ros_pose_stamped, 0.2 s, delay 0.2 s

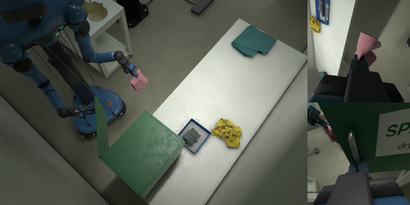R 418 -32 991, 42 83 -36, 89 -45 0, 12. L 391 378 1016, 53 20 -82, -76 -30 -57, 9. Base. Camera 1229 -62 2608, -33 23 -92, 63 77 -3
right_pose: {position: {x: 0.4175, y: -0.0317, z: 0.9912}, orientation: {x: -0.703, y: -0.432, z: -0.482, w: 0.296}}
right_gripper: {position: 0.0120}
left_pose: {position: {x: 0.3913, y: 0.3783, z: 1.0158}, orientation: {x: -0.789, y: 0.537, z: -0.173, w: 0.243}}
left_gripper: {position: 0.0093}
base: {forward: 0.0000, left: 0.0000, turn_left: 0.000}

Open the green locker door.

right_pose: {position: {x: 0.3999, y: -0.0910, z: 0.9900}, orientation: {x: -0.681, y: -0.465, z: -0.471, w: 0.314}}
right_gripper: {position: 0.0082}
left_pose: {position: {x: 0.3925, y: 0.3779, z: 1.0155}, orientation: {x: -0.788, y: 0.539, z: -0.172, w: 0.244}}
left_gripper: {position: 0.0054}
base: {forward: 0.0000, left: 0.0001, turn_left: 0.000}
